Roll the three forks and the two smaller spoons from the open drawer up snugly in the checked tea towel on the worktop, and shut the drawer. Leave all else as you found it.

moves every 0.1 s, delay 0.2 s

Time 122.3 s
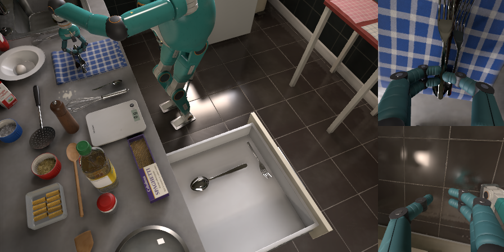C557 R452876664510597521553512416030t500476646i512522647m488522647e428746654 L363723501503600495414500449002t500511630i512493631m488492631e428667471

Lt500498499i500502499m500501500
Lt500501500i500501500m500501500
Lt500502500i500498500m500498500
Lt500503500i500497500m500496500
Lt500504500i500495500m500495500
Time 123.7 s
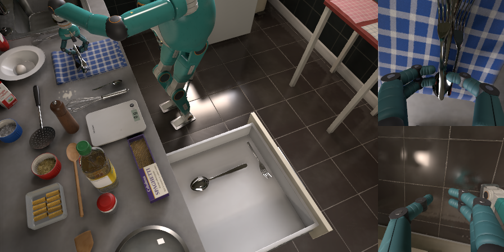C557 R452876664510597521553512416030t500476646i512522647m488522647e428746654 L363723501503600495414500449018t500518630i512483631m488483631e428667471

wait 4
L500495500
L500486500
L500477500t500505500i500495500m500495500
L501471500
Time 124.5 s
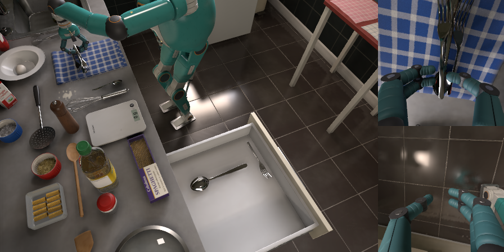C557 R452876664510597521553512416030t500476646i512522647m488522647e428746654 L363720501503600495414500449018t500518630i512483631m488483631e428665471

L510470502t500506500i500494500m500494500
L526473504500503500500t500512501i500488500m500488500
L543476507501506500500t500515507i500481512m500481512e523485475
L556480509501507500500t500524515i500479514m500479514e532478470
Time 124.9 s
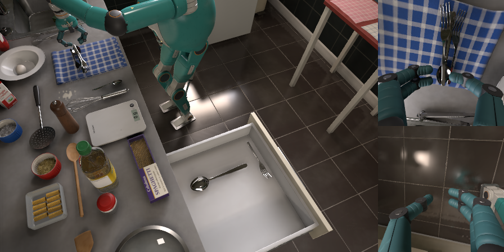C557 R452876664510597521553512416030t500476646i512522647m488522647e428746654 L371707502502600495412499452038t500528631i512473632m488473632e431659468

L564483509502509500500t500527514i500477512m500477512
L566485506502509499500t500526508i500475506m500474506
L566488496502509499500t500526502i500475503m500475503
L564493483502510499500i500483501
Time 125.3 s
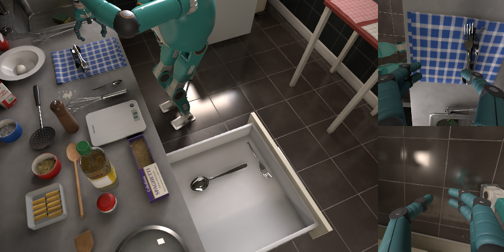C557 R452876664510597521553512416030t500476646i512522647m488522647e428746654 L395700505501600496408499462092t500556646i512447646m488447646e446652455

L559499469502510499500t500512499i500489499m500489499
L554503457501510499500i500495499
L547503451501510499500
L542500448502510499500m500498500e578493490
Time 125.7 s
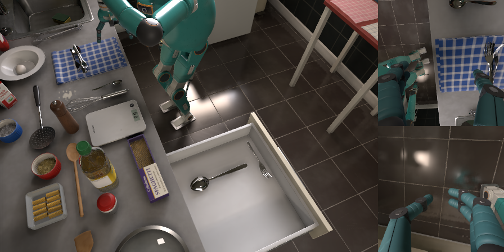C557 R452876664510597521553512416030t500476646i512522647m488522647e428746654 L423699490500600498403499478126t500575645i512427647m488427647e472651442

L533497453501509499500i500499500
L523497464501507499500
L512498477500504499500
L504499491
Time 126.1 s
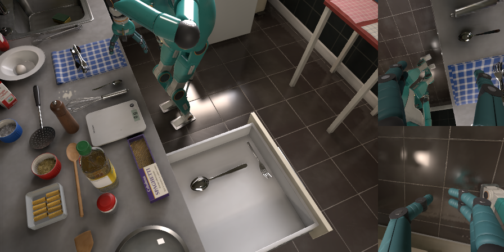C557 R452876664510597521553512416030t500476646i512522647m488522647e428746654 L435698474499600500401499489126t500575645i512426646m488426647e501649440

hold
L500500500500500500500
hold
hold
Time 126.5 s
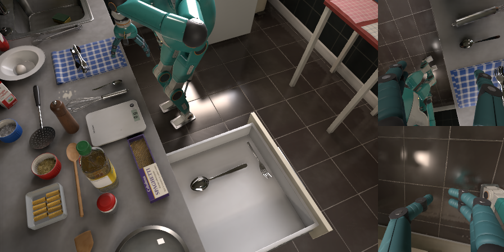C557 R452876664510597521553512416030t500476646i512522647m488522647e428746654 L436698472500600500400500490126t500576645i512426646m488426647e503648441

B500502503
B500506511
B499512522
B499518534
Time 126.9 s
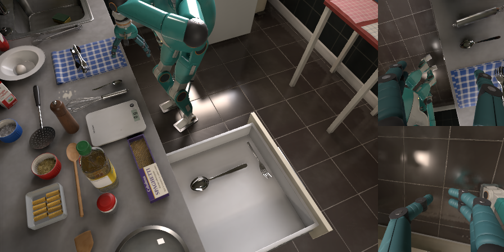C557 R452876663510597521554512417030t500476646i512522647m488522647e427746653 L438698470500600500401500489126t500576645i512426646m488426647e506648440

B498524544
B498529553
B497532559
B497534563
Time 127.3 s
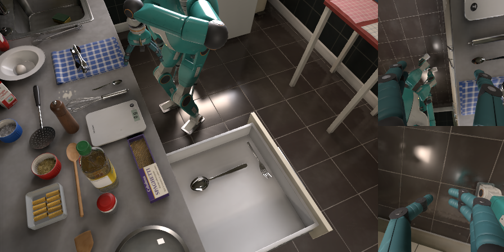C557 R446876649506597522566512426030t500476646i512522647m488522647e424746638 L462698457500600500403500474126t500576645i512426646m488426647e529648437

B496534564
B496534564
B497532560
B498529555
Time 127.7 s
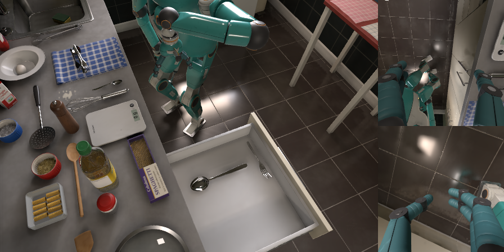C557 R442876633502597523578512438030t500476646i512522647m488522647e422746616 L491698446500600500409500458126t500576645i512426646m488426647e564648439

B498525547
B498521538
B499515528
B500508516
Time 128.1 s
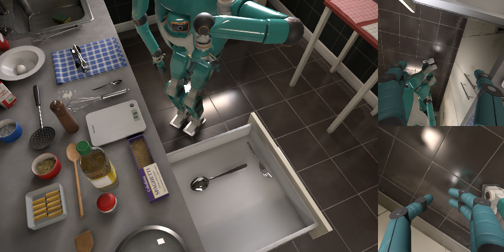C557 R442876618499597523586512451030t500476646i512522647m488522647e424746599 L519698440500600500417500444126t500575645i512426646m488426647e590648445

hold
hold
hold
hold
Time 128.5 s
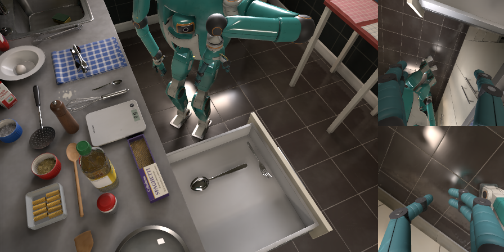C557 R441876616499597523587512453030t500476646i512522647m488522647e425746595 L522698440500600500418500443126t500575645i512426646m488426647e595648446

hold
hold
hold
L506500488500501500500
L513502475500503500500
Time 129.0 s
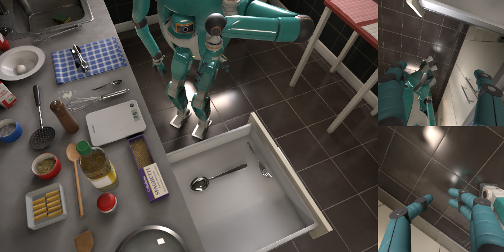C557 R441876616499597523587512453030t500476646i512522647m488522647e425746595 L522698440500600500418500443126t500575645i512426646m488426647e595648446

L521505461500504500500
L526509451500505500500
L528515446500506499500
L529521445500507499500
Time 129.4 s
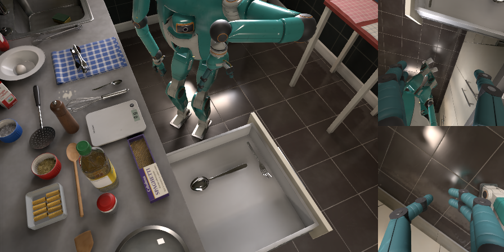C557 R441876616499597523587512453030t500476646i512522647m488522647e425746595 L528699428500600500416500446126t500575645i512426646m488426647e599649449

L527527448500507500500
L526532451499507500500
L524538453499507500500
L522541456499507500500
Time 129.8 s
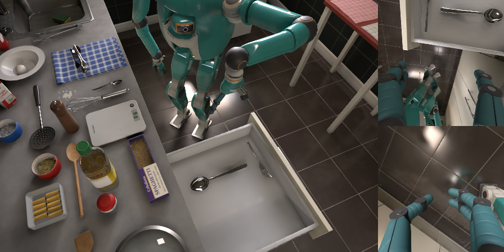C557 R441876616499597523587512453030t500476646i512522647m488522647e425746595 L542711402500600501410500456126t500575645i512426646m488426647e599654448

L520543459500506499500e488517489
L518542464499505499500
L513534472499504500500
L509525482499503500500
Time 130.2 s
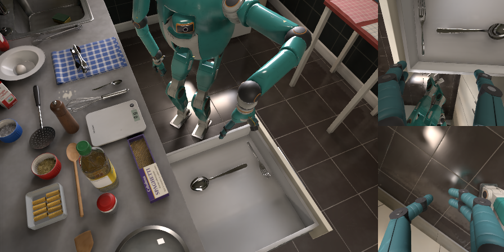C557 R441876616499597523587512453030t500476646i512522647m488522647e425746595 L550726385500600501407501464126t500575645i512426646m488426647e594662443

L504512491499502500500
hold
hold
L500500500
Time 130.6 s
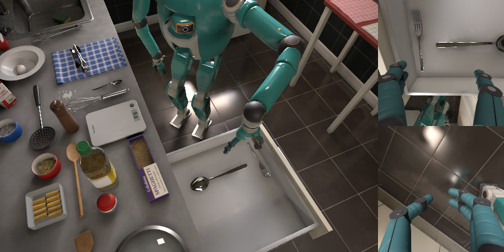C557 R441876616499597523587512453030t500476646i512522647m488522647e425746595 L553735379500600500405500467126t500575645i512426646m488426647e592666441

L502502498
L508506490498499504500
L514512482497497508500
L516519481497497508500
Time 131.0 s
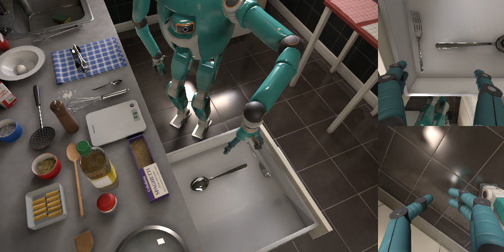C557 R441876616499597523587512453030t500476646i512522647m488522647e425746595 L554735378499600500405499467126t500575645i512426646m488426647e592666441

L512525486498498506500
L506528493
L502529498
L500527500
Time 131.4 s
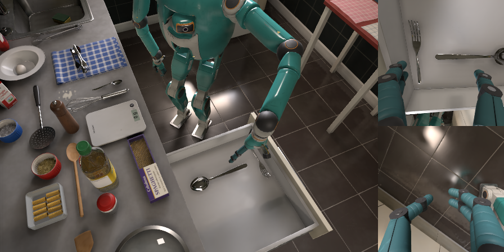C557 R441876616499597523587512453030t500476646i512522647m488522647e425746595 L560744370489599496407488464126t500575645i512426647m488426647e591672441

L500524500
L500514500
hold
hold
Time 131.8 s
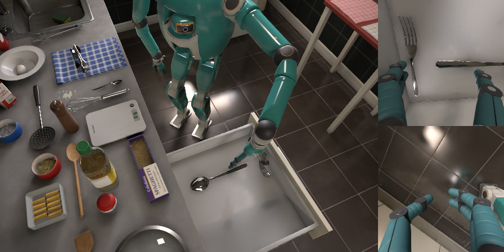C557 R441876616499597523587512453030t500476646i512522647m488522647e425746595 L560755370489599496408488464126t500575645i512426647m488426647e590677440

hold
hold
L501502501
L501505501
L500506500
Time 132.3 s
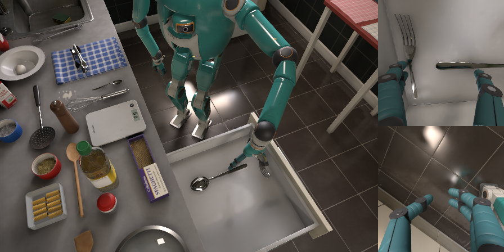C557 R441876616499597523587512453030t500476646i512522647m488522647e425746595 L560756370489599496408488464126t500575645i512426647m488426647e590677440

L499506500500500501500
L500506500
L500505500
L499505500
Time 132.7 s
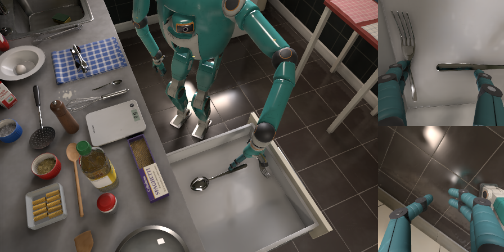C557 R441876616499597523587512453030t500476646i512522647m488522647e425746595 L560759370488599496408488464126t500575645i512426646m488426647e589678440

L499506500
L500500500
hold
Lm500502500
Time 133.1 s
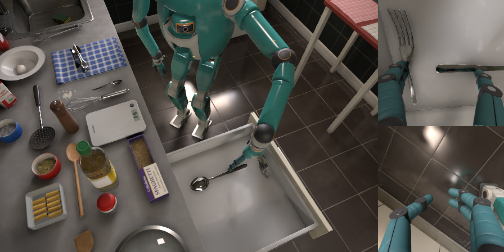C557 R441876616499597523587512453030t500476646i512522647m488522647e425746595 L560759371489599496407488464126t500575645i512425646m488425646e589679440

hold
hold
hold
L499500500i500501501
L495500498499500501500m500500501
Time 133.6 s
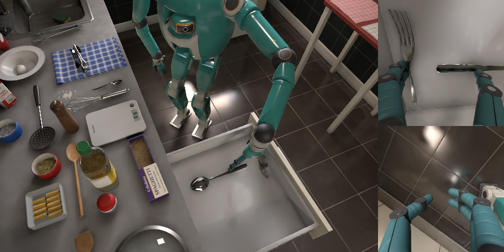C557 R441876616499597523587512453030t500476646i512522647m488522647e425746595 L560759370489599496408488464126t500576645i512426646m488426646e589679440

L491499497
L490499496499500502500m500501501
L490499496499500502500i500502500
L490499496499500502500i500502500m500501500
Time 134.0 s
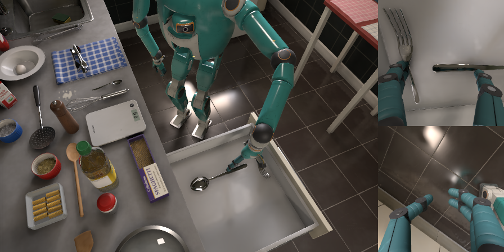C557 R441876616499597523587512453030t500476646i512522647m488522647e425746595 L557759369487599495408486464126t500576645i512425647m488425647e588679439

L489499496499500502500i500502500
L490499496499500502500
L490498496499500502500
L490498496499500502500i500499500
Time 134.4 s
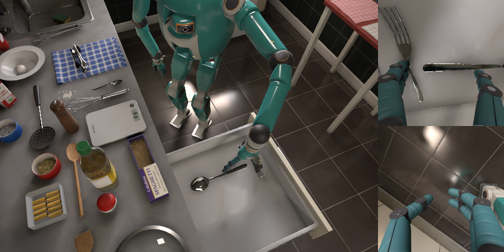C557 R441876616499597523587512453030t500476646i512522647m488522647e425746595 L553758368484599493408483464126t500576645i512427647m488426647e586680438

L491497497t500495500i500504500m500504500
L495491498t500489500i500508500m500509500
L500483500t500496502i500503501m500503501
L504480504501500499500t500499500i500501500m500501500
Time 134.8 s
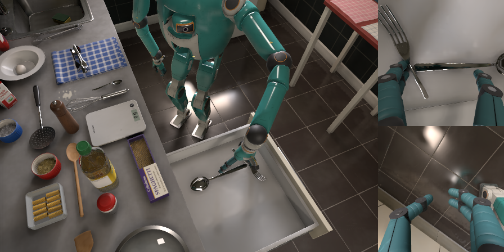C557 R441876616499597523587512453030t500476646i512522647m488522647e425746595 L549756366483598492409481464122t500570646i512431647m488431647e584680438

L506481507501500498500t500493500i500508500m500508500
L508485510502501496500t500491499i500510499m500510499
L509489512502501494500t500490499i500510499m500510499
L509492514502501494500t500493499i500510499m500510499
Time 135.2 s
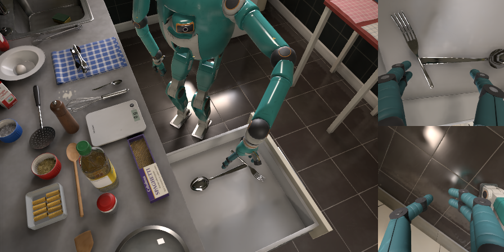C557 R441876616498597523587512453030t500476646i512522647m488522647e425746595 L551748369486599494408485464107t500563646i512439647m488439647e588674439

L510493514502501495500t500494500i500511500m500511500
L511493514502500496500t500495500i500512500m500512500
L510493515502500495500t500494500i500512495m500512495
L509493514502501495500t500492500i500512490m500512490
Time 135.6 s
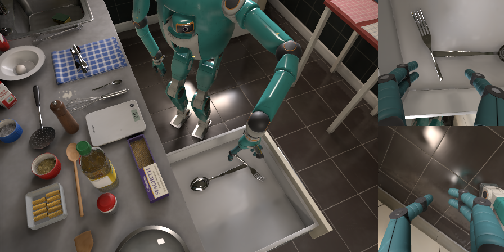C557 R441876616499597523587512453030t500476646i512522647m488522647e425746595 L556745376495600497407494465084t500554646i512453646m488453646e593670441

L508494512502501496500t500492500i500513485m500513485
L505496507t500491496i500511488m500511488
L502499503501500499500t500491492i500511493m500511493
Lt500491489i500510498m500510498
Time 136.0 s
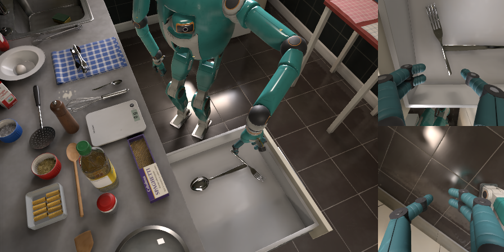C557 R441876616499597523587512453030t500476646i512522647m488522647e425746595 L559742380500600499406499466060t500546645i512468633m488468633e596667443

Lt500488488i500505500m500505500
Lt500490491i500504500m500504500
Lt500491495
Lt500494498
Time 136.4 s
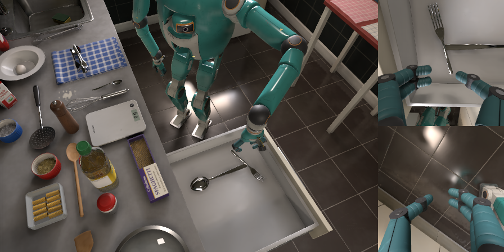C557 R441876616499597523587512453030t500476646i512522647m488522647e425746595 L559743381500600499406500466038t500531631i512476631m488476631e595667443

Lt500495500
Lt500496500
hold
hold
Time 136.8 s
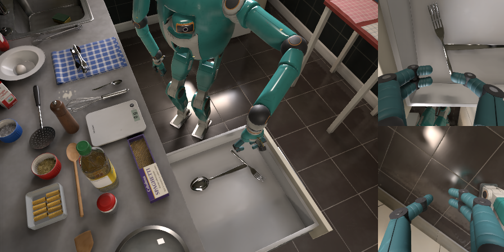C557 R441876616499597523587512453030t500476646i512522647m488522647e425746595 L559743381500600499406500466029t500524630i512478631m488478631e595667443

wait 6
L497509498500495500500i500501500m500501500
L493519496500489500500t500498499i500502499m500502499
L491526495500485500500t500500499i500501500m500501500
L491526495500485500500t500498499i500502499m500502499
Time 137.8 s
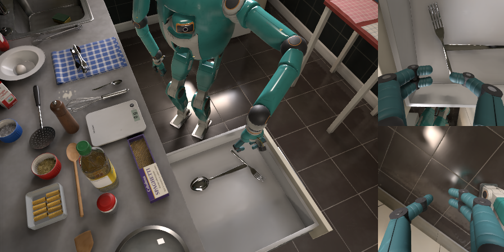C557 R441876616499597523587512453030t500476646i512522647m488522647e425746595 L558745380500600499408500461028t500523629i512478631m488478631e594670442

L493523497500490500500t500500501i500501500m500501500
L496521498500495500500t500498500i500502500m500502500
L498519499t500501501i500499501m500499501
L499517500t500500501i500500501m500500501
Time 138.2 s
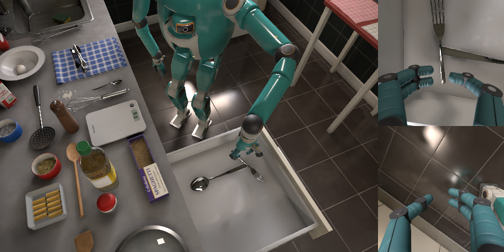C557 R441876616499597523587512453030t500476646i512522647m488522647e425746595 L555756378500600500416500445026t500522629i512480630m488480630e589676440

L500510500
L500504500t500499500
hold
L500500500
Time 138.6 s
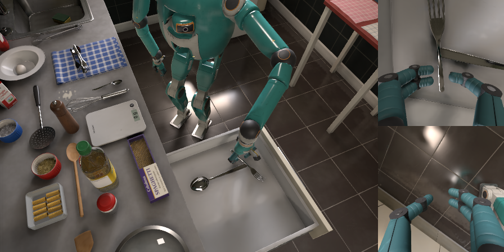C557 R441876616499597523587512453030t500476646i512522647m488522647e425746595 L555762378500600500417500444026t500522630i512480631m488480631e588678439

hold
L500502500
L500504500
L500506500
L500506500
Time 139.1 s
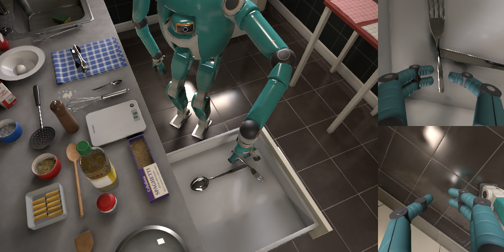C557 R441876616499597523587512453030t500476646i512522647m488522647e425746595 L555763378500600500417500445025t500521630i512480631m488480631e588679439

L500506500
L500506500
L500506500
L500506500
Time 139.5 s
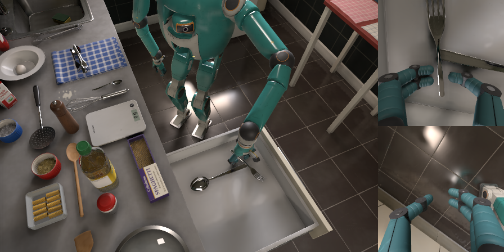C557 R441876616499597523587512453030t500476646i512522647m488522647e425746595 L555765378500600500417500445025t500521630i512480631m488480631e587680439

L500500500
hold
hold
hold
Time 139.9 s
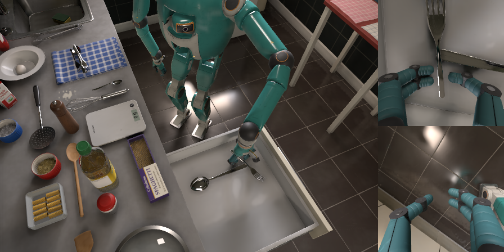C557 R442876616499597523587512453030t500476646i512522647m488522647e425746595 L555765378500600500417500445024t500521629i512480631m488480631e587681439

Lt500501501i500499500
Lt500501500
Lt500495500i500505500m500505500
hold
Lm500505500
Lt500497500i500505500m500505500
Lt500498500i500505500m500505500
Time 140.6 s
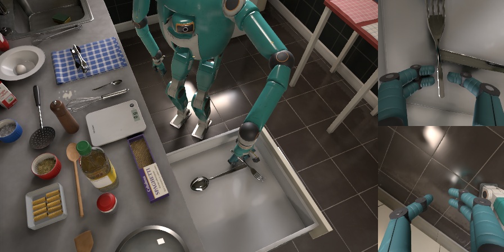C557 R441876616499597523587512453030t500476646i512522647m488522647e425746595 L555765378500600500417500445017t500517629i512483631m488484631e587681439

Lt500497500i500505500m500505500
Lt500497500i500505500m500505500
Lt500496500i500505500m500505500
Lt500501500i500500499m500505500
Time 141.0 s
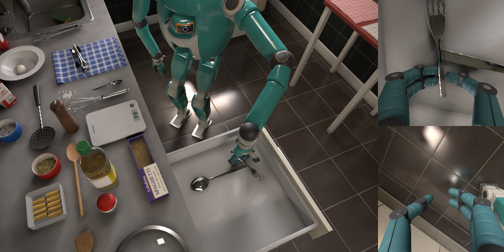C557 R441876616499597523587512453030t500476646i512522647m488522647e425746595 L555765378500600500417500445009t500515629i512488631m488489631e587681439

Lt500499499i500502499m500501499
Lt500493495i500507496m500505496
Lt500487492i500511494m500508494
Lt500486491i500512493m500510494
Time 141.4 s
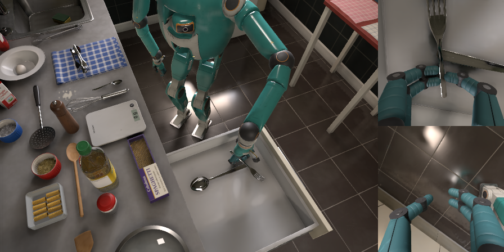C557 R441876616499597523587512453030t500476646i512522647m488522647e425746595 L555765378500600500417500445005t500514629i512490631m488493630e587680439

Lt500488494
Lt500491495i500509495m500508496
Lt500493497i500507497m500506497
Lt500496498i500504500m500504498
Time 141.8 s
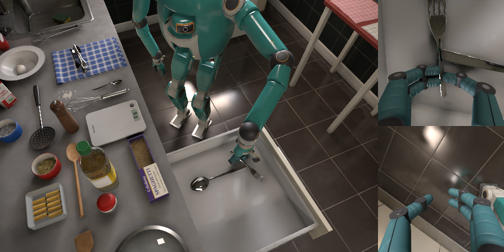C557 R441876616499597523587512453030t500476646i512522647m488522647e425746595 L555765378500600500417500444003t500512628i512491629m488493630e587680439

Lt500498499i500502501m500502499
hold
L500500500t500498499
L500495500
L500489500i500501500
L500484500
L500478500t500497499i500502500m500503499
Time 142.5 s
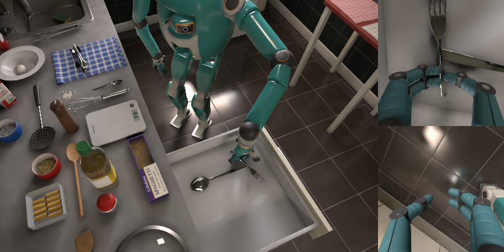C557 R442876616499597523587512453030t500476646i512522647m488522647e425746595 L555762378500600500417500445003t500512629i512492630m488493630e588679439

L500468499
L500459499500499500500i500503499
L500455500
L499454502
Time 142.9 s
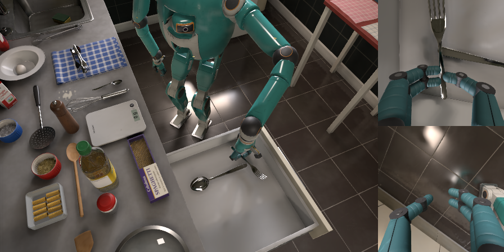C557 R441876616498597523587512453030t500476646i512522647m488522647e425746595 L555752378500600500417500445003t500512630i512492631m488493630e591673440

L497455505
L494457512t500496498
L489461521
L484467530
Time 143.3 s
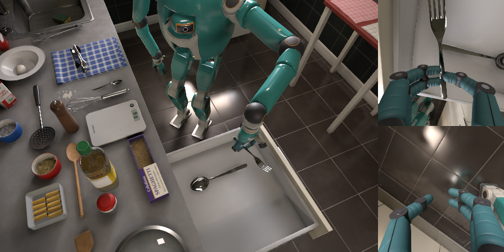C557 R441876616498597523587512453030t500476646i512522647m488522647e425746595 L554732380500600500417500444002t500512630i512492631m488494631e594664442

L480473538
L477477543
L476480546
L476480546
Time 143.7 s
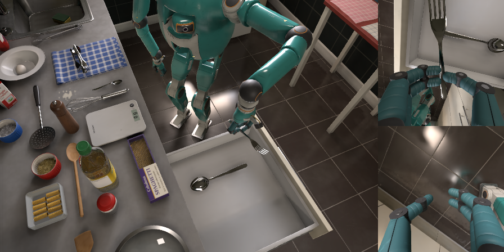C557 R441876616498597523587512453030t500476646i512522647m488522647e425746595 L545717397500600500417500444002t500512630i512492631m488493631e599657447

L476480545501499501500
L476480545
L476481545
L476481545e494493498
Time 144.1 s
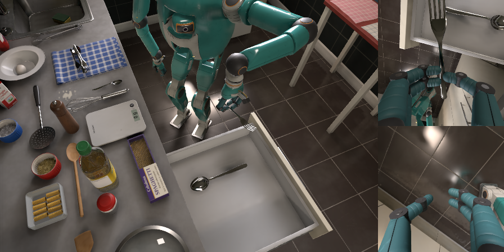C557 R441876616499597523587512453030t500476646i512522647m488522647e425746595 L536710414500600500418500443002t500512630i512492631m488493631e601652450

L476481544e491494493
L479482539500499500500e489496491
L483487531e489497491
L489492520
